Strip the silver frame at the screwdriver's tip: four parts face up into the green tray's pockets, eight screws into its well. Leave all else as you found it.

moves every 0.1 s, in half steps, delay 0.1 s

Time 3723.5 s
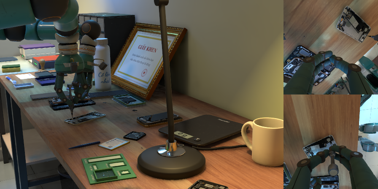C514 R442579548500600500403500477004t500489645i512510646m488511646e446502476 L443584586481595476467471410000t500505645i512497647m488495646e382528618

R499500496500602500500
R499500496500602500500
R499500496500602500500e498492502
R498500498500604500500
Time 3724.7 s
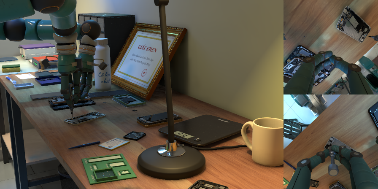C514 R440580547500600500516500599004t500489645i512510646m488511646e445497476 L443584586481595476467471410000t500505645i512497647m488495646e382528618

R500500500
hold
hold
Re504518497
Re508538487
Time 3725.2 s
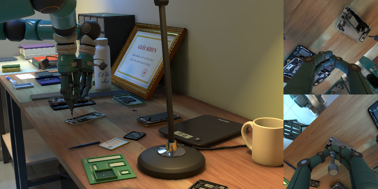C514 R440579547500600500517500599004t500489645i512510646m488511646e446498476 L443584586481595476467471410000t500505645i512497647m488495646e382528618

R500502498e508546489
Re507548491
R498502500e506556489
Re503552495
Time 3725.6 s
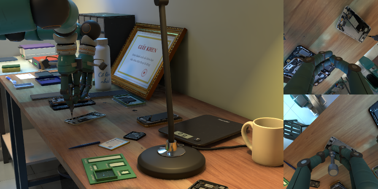C514 R440580547500600500517500599004t500489645i512510646m488511646e447509473 L443584586481595476467471410000t500505645i512497647m488495646e382528618

hold
hold
hold
hold
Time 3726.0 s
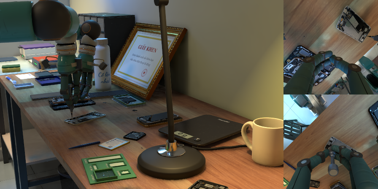C514 R440580547500600500517500599004t500489645i512510646m488511646e447513473 L443584586481595476467471410000t500505645i512497647m488495646e382528618

R502476498500500502500
R503454493500502502500
R507458481500514500500
R510478464500526500500
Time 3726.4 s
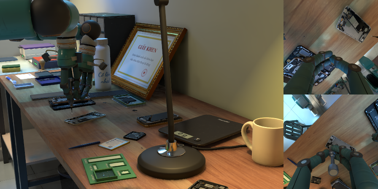C514 R441574546500600500519500598004t500489645i512510646m488511646e447510472 L443584586481595476467471410000t500505645i512497647m488495646e382528618

R517492453500534500500
R518498448500536500500
R516500449500536500500
R516500449500536500500
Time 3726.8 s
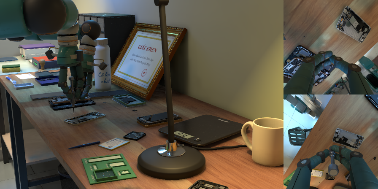C514 R444572536500600500542500591004t500489645i512510646m488511646e447508463 L443584585481595476467471410000t500505645i512497647m488495646e382528618

R518500448498536500500
R518500446498536500500
R518500448500536500500
R518500448500536500500
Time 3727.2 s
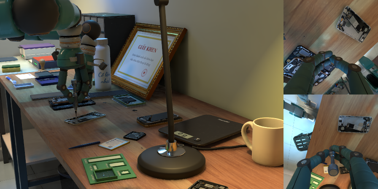C514 R448572523500600500568500574004t500489645i512510646m488511646e445507449 L443584586481595476467471410000t500505645i512497647m488495646e382528618

R516500449500536500500
R518500448500536500500
R518500448500536500500
R518500446500536500500
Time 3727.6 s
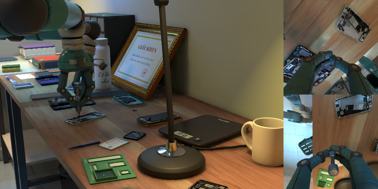C514 R452572512500600500585500553004t500489645i512510646m488511646e441506439 L443584586481595476467471410000t500505645i512497647m488495646e382528618

R518498446500536500500
R516498449500536500500
R516500449500536500500
R518500448500536500500
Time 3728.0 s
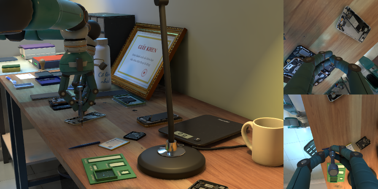C514 R456572501500600500596500528004t500489645i512510646m488511646e436504429 L443584586481595476467471410000t500505645i512497647m488495646e382528618

R518500448500536500500
R518500446500536500500
R518500446500536500500
R516500449500536500500
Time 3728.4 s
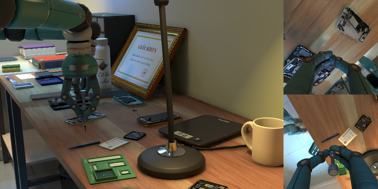C514 R459572489500600500600500502004t500489645i512510646m488511646e431502421 L443584586481595476467471410000t500505645i512497647m488495646e382528618

R516498449500536500500
R518498448500536500500
R518500446500536500500
R518500446500536500500
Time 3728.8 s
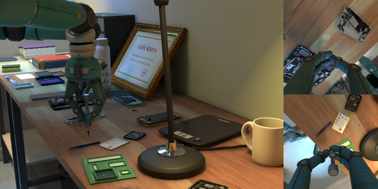C514 R463572478500600500597500475004t500489645i512510646m488511646e425500415 L443584586481595476467471410000t500505645i512497647m488495646e382528618

R518500448500536500500
R516500449498536500500
R516500449498536500500
R518500446500536500500
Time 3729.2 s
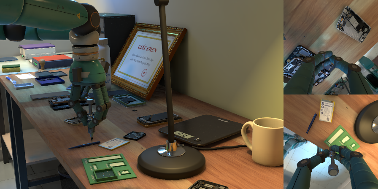C514 R467572467500600499586500450004t500489645i512510646m488511646e421498411 L443584586481595476467471410000t500505645i512497647m488495646e382528618

R518500446500536500500
R516498449500536500500
R516500451500536500500
R515506453500532500500
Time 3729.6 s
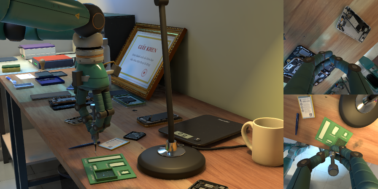C514 R470572456499600500570500428004t500489645i512510646m488511646e416496408 L443584586481595476467471410000t500505645i512497647m488495646e382528618

R511520468500522498500
R506530485
R501522496500502500500
hold
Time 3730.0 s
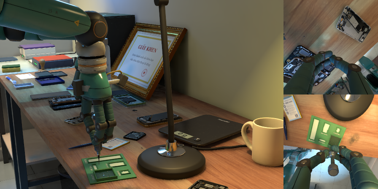C514 R472576452500600500562500422004t500489645i512510646m488511646e416497407 L443584586481595476467471410000t500505645i512497647m488495646e382528618

R500500500
R500500500
R500502500
R500508500
R498514500
R498518500
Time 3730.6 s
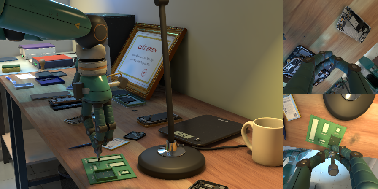C514 R472578452500600500562500422004t500489645i512510646m488511646e416497407 L443584586481595476467471410000t500505645i512497647m488495646e382528618

R498516498
R500514498
R500510500
R500510500
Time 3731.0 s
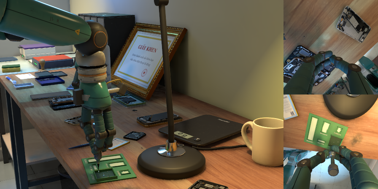C514 R472581452500600500562500422004t500489645i512510646m488511646e417498408 L443584586481595476467471410000t500505645i512497647m488495646e382528618

R500508500
R500506500
R500508500
hold
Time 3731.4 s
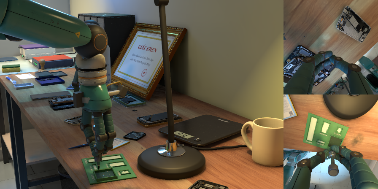C514 R472582452500600500562500422004t500489645i512510646m488511646e417498408 L443584586481595476467471410000t500505645i512497647m488495646e382528618

hold
hold
R500504500
R502498502
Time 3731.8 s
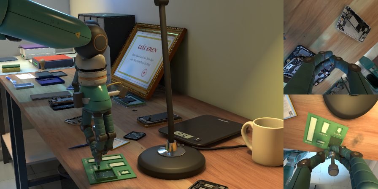C514 R472582452500600500562500422004t500489644i512510646m488511646e417498408 L443584586481595476467471410000t500505645i512497647m488495646e382528618

R502498502
R503498504
R503498504
R505498503
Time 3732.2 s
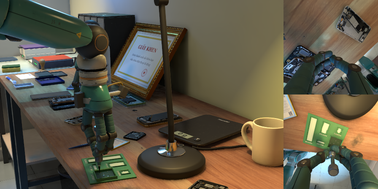C514 R472582452500600500562500422004t500489645i512510646m488511646e417498408 L443584585481595476467471410000t500505645i512497647m488495646e382528618

R502498502
R500496500
R500492500
R500490500
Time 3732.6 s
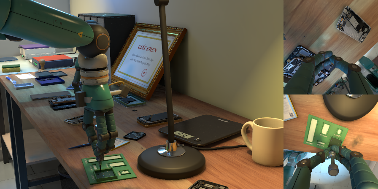C514 R472581452500600500562500422004t500489645i512510646m488511646e417498408 L443584586481595476467471410000t500505645i512497647m488495646e382528618

R497490496
R491488493
R486484490
R481480485
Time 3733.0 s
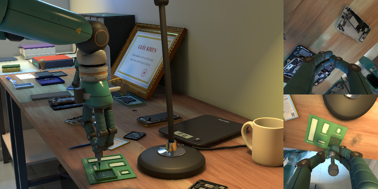C514 R471579451500600500562500422004t500489645i512510646m488511646e415497407 L443584586481595476467471410000t500505645i512497647m488495646e382528618

R477486482
R477496482
R484500488
hold
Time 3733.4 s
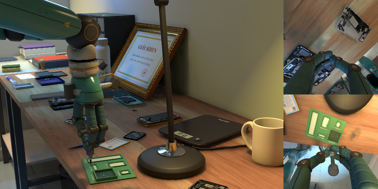C514 R467577448500600500562500422004t500489645i512510646m488511646e411494405 L443584586481595476467471410000t500505645i512497647m488495646e382528618

hold
hold
R498482511 L487500508
R492466528 L476500516
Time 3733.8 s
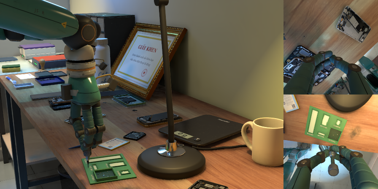C514 R466575448500600500562500422004t500489645i512510646m488511646e411494405 L442584586481595476467471410000t500505645i512497647m488495646e381528619

R483472559 L475500520
R474492587 L480500515
R470502602 L489502508
R470500604
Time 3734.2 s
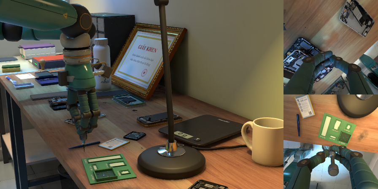C514 R461572465500600500562500422004t500489645i512510646m488511646e416496408 L438584589481595476467471410000t500505645i512497647m488495646e377529624

R470500604
R470500602
R470500604500498502500e558526557
R470500604
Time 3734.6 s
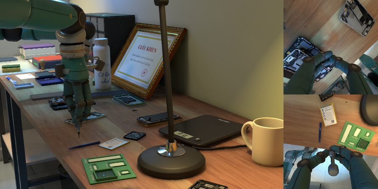C514 R455572487500600500563500422004t500489645i512510646m488511646e428503418 L438584589481595476467471410000t500505645i512497647m488495646e377529624

R470500602
R468502603
R468500603
R470500604500498500500
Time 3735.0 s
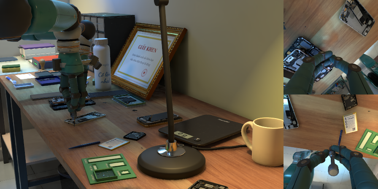C514 R449572506499600500563500422004t500489645i512510646m488511646e437507430 L438584589481595476467471410000t500505645i512497647m488495646e377529624

R470500602
R468500603e529510603
R470500602
R470500602
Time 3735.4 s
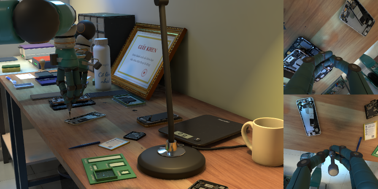C514 R442572531500600500564500423004t500489645i512510646m488511646e447512457 L438583589481595476467471410000t500505645i512497647m488495646e377528624

R471502596
R474502587
R480514566
R487528543
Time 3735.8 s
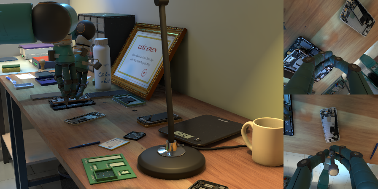C514 R436573549499600499564500423004t500489645i512510646m488511646e447515476 L438584589481595476467471410000t500505645i512497647m488495646e377528624

R495536519
R499534506
R500522500
hold
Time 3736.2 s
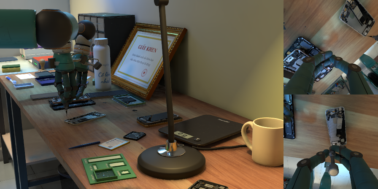C514 R436579552499600500564500423004t500489645i512510646m488511646e447518478 L438584589481595476467471410000t500505645i512497647m488495646e377529624

hold
hold
Re502484500
Re501468504
Re500462502
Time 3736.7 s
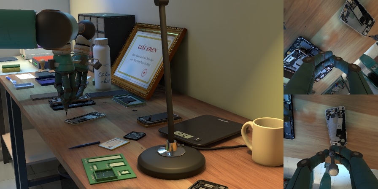C514 R436580552499600500564500423004t500489645i512510646m488511646e447516478 L438584589480595476467471410000t500505645i512497647m488495646e377529624

hold
R500500500
hold
hold
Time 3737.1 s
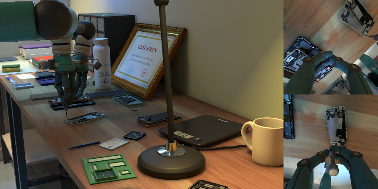C514 R436580552499600500564500423004t500489645i512510646m488511646e447513479 L438584589481595476467471410000t500505645i512497647m488495646e377529624

R500502500
R502508502e500496500
R506512501
R504512501
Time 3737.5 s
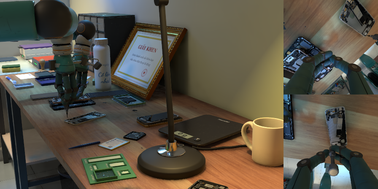C514 R436581552499600500564500423004t500489645i512510646m488511646e447512479 L438584589481595476467471410000t500505645i512497647m488495646e377529624

R502510500
R500506500
R500504500
R500506500
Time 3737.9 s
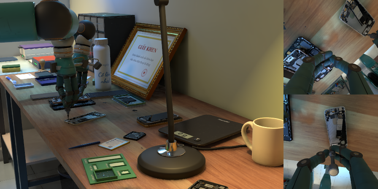C514 R436582552499600500564500423004t500489644i512510646m488511646e447513479 L438584589481595476467471410000t500505645i512497647m488495646e377529624

hold
hold
hold
hold
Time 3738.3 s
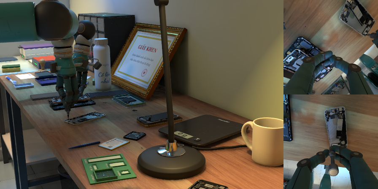C514 R437583552499600500564500423004t500489644i512510646m488511646e447513479 L438584589481595476467471410000t500505645i512497647m488495646e377529624

hold
R498500498
R498496498
R500496500
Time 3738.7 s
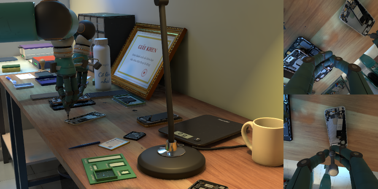C514 R436582552499600500564500423004t500489645i512510646m488511646e447513479 L438584589481595476467471410000t500505645i512497647m488495646e377529624

hold
R500500500
R500502500
R500504500
R500504500
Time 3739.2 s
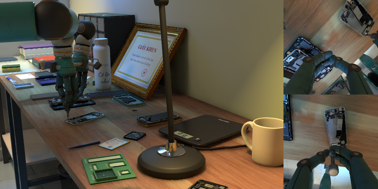C514 R436582552499600500564500423004t500489645i512510646m488511646e447513479 L438584589481595476467471410000t500505645i512497647m488495646e377529624

R500504500
R500504500
hold
hold
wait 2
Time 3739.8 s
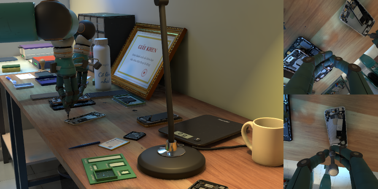C514 R436583552499600500564500423004t500489644i512510646m488511646e447513479 L438584589481595476467471410000t500505645i512497647m488495646e377529624

hold
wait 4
R500500498
R500496498
R498496500
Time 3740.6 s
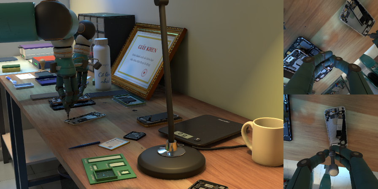C514 R436582552499600500564500423004t500489645i512510646m488511646e447513479 L438584589481595476467471410000t500505645i512497647m488495646e377529624

hold
R500500500
R500502500
R500504500
R500504500
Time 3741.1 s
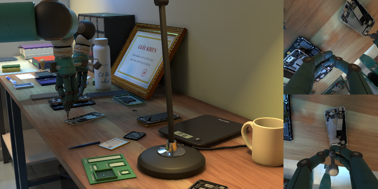C514 R436582552499600500564500423004t500489645i512510646m488511646e447513479 L438584589481595476467471410000t500505645i512497647m488495646e377529624

R500504500
R500506500
hold
hold
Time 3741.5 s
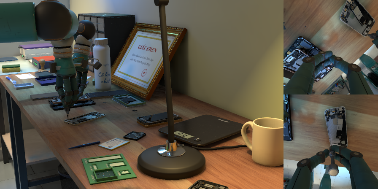C514 R436583552499600500564500423004t500489644i512510646m488511646e447514479 L438584589481595476467471410000t500505645i512497647m488495646e377529624

hold
hold
R500500498
R500496498
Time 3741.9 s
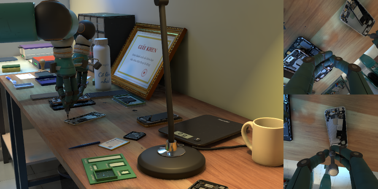C514 R436583552499600500564500423004t500489644i512510646m488511646e447514479 L438584589481595476467471410000t500505645i512497647m488495646e377529624

R500496500
hold
R500498500
R500500498
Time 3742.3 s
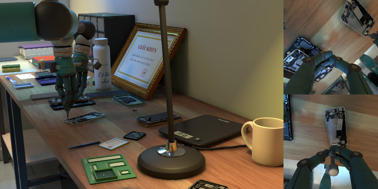C514 R436582552499600500564500423004t500489645i512510646m488511646e447513479 L438584589481595476467471410000t500505645i512497647m488495646e377529624

hold
R500504498
R500504500
R500504500
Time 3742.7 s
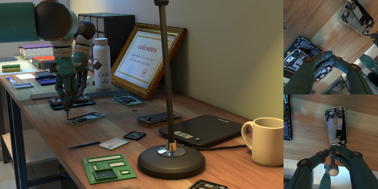C514 R436582552499600500564500423004t500489644i512510646m488511646e447513479 L438584589481595476467471410000t500505645i512497647m488495646e377529624

R500504500
R500506500
hold
hold
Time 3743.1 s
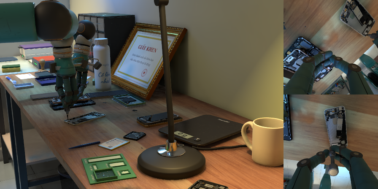C514 R436583552499600500564500423004t500489644i512510646m488511646e447514479 L438584589481595476467471410000t500505645i512497647m488495646e377529624

hold
hold
hold
hold
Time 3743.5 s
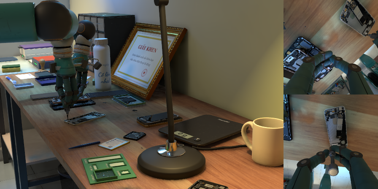C514 R436583552499600500564500423004t500489644i512510646m488511646e447514479 L438584589481595476467471410000t500505645i512497647m488495646e377529624

hold
hold
hold
hold
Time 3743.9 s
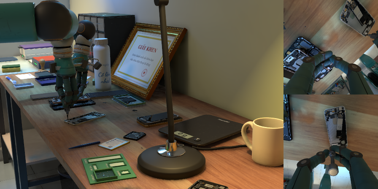C514 R436583552499600500564500423004t500489644i512510646m488511646e447514479 L438584589481595476467471410000t500505645i512497647m488495646e377529624

hold
hold
R500504498500468500500
R498504498500434500500
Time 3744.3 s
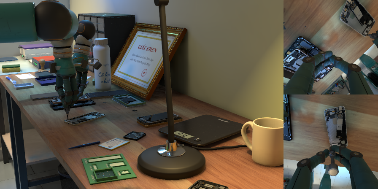C514 R436583552499600500565500424004t500489644i512510646m488511646e447514479 L438584589481595476467471410000t500505645i512497647m488495646e377529624

R498504498500410500500e500498500
R498504498500398500500
R498504498500392500500
R497504496498390500500e500500500
